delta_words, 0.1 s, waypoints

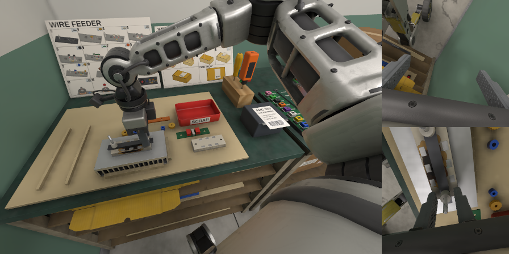R -135 322 279, 0 100 0, -23 0 97, 28. L -313 163 -289, 0 100 0, -86 0 -51, 110. Base. Head -30 45. Camera 409, 0 70 71, 100 0 0

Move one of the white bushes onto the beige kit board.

R up 4 tipaway 0 close 28 L right 0 B500500500 E502500
